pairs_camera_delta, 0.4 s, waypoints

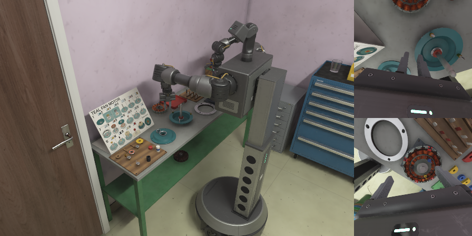R 309 -285 2136, 0 84 55, -18 -54 82, 110. L -69 -73 1959, 0 83 55, 99 -9 14, 23. Base. Camera 1121, 0 -84 -55

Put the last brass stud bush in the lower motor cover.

R: position x=+0 y=+0 z=+0 rotation rx=+0.1 ry=+0.0 rz=+0.0 | L: position x=-79 y=+79 z=-101 rotation rx=-0.1 ry=+10.4 rz=+6.7 | base forward=+0 left=+0 turn_left=+0.0
